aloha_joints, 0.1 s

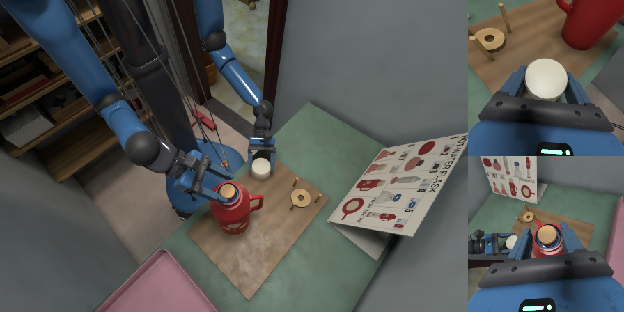R joints 1 -6 120 30 -71 145, 529 -122 308, 64 45 -62, 57 -82 0, 56. L joints -2 -9 78 55 -41 103, 471 83 65, 56 -55 -62, -70 -71 0, 74. Torso joints 830. Base. Camera 741 -228 867, -41 29 -86, 65 75 -6
[-0.037, -0.152, 1.361, 0.960, -0.707, 1.796, 0.79, 0.024, -0.099, 2.095, 0.517, -1.245, 2.536, 0.60, 0.830, 0.000, 0.000, 0.000]

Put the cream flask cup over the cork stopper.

[-0.049, -0.168, 1.537, 0.837, -0.825, 1.958, 0.69, 0.071, -0.143, 2.201, 0.491, -1.327, 2.569, 0.60, 0.830, 0.000, 0.000, 0.000]
